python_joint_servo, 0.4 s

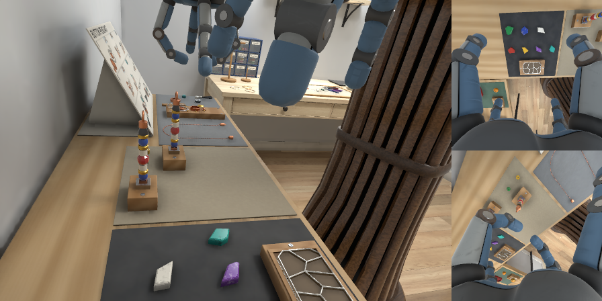R joints 37 96 -90 106 -85 88 92, 658 -110 228, 1 0 -100, -92 39 -1, 29, tips 0 -24 163, 144 0 159, 0 25 163, -145 0 158. L joints -40 93 80 95 -87 -98 58, 752 278 292, 11 -4 -99, 38 -92 8, 195, tips 0 110 179, 110 0 179, 0 -110 179, -110 0 179. Torso joints 347. Camera 952 411 319, -55 -72 -42, -82 56 12
right.servo_j([0.653, 1.677, -1.564, 1.852, -1.481, 1.541, 1.603])
right.gripper.move(0.029)
right.move_thumb(0.000, -0.024, 0.163)
right.move_index(0.144, 0.000, 0.159)
right.move_middle(0.000, 0.025, 0.163)
right.move_ring(-0.145, 0.000, 0.158)
left.servo_j([-0.703, 1.622, 1.390, 1.653, -1.516, -1.715, 1.020])
left.gripper.move(0.195)
left.move_thumb(0.000, 0.110, 0.179)
left.move_index(0.110, 0.000, 0.179)
left.move_middle(0.000, -0.110, 0.179)
left.move_ring(-0.110, 0.000, 0.179)
torso.move(0.347)

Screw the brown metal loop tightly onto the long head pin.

right.servo_j([0.658, 1.705, -1.513, 2.006, -1.433, 1.564, 1.757])
right.gripper.move(0.030)
right.move_index(0.146, 0.000, 0.157)
right.move_ring(-0.146, 0.000, 0.158)
left.servo_j([-0.703, 1.623, 1.390, 1.651, -1.516, -1.715, 1.022])
